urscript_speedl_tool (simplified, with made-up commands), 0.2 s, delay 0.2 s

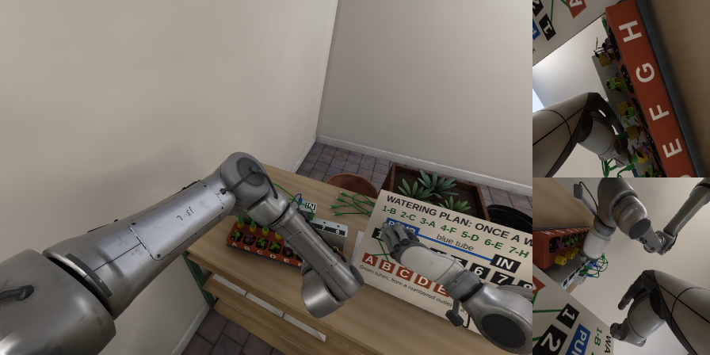R 328 475 326, 9 21 97, -96 -23 14, 15, tips 15 29 134, 16 73 136, 7 47 80, -11 43 71. L 84 629 411, -63 30 72, -74 3 -67, 2, tips 18 -38 122, 19 -63 124, 7 -49 68, -11 -47 60. Base. Head 7 42. Camera 716, 0 67 74, 100 0 0

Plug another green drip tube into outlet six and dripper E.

right: speedl(in_tool([0.000, 0.000, 0.000, 0.00, 0.00, 0.00]), a=5)
right: rq_move(218)
right: set_thumb([0.000, 0.000, 0.000])
right: set_index([0.000, 0.000, 0.000])
right: set_middle([0.000, 0.000, 0.000])
right: set_ring([0.000, 0.000, 0.000])
left: speedl(in_tool([-0.008, -0.001, -0.047, 0.00, 0.00, 0.00]), a=5)
left: rq_move(220)
left: set_thumb([-0.002, -0.001, 0.000])
left: set_index([-0.005, -0.014, 0.000])
left: set_middle([0.000, 0.000, 0.015])
left: set_ring([0.000, 0.002, 0.018])
set_base([0.000, 0.000, 0.00])
set_head([0.00, 0.00])
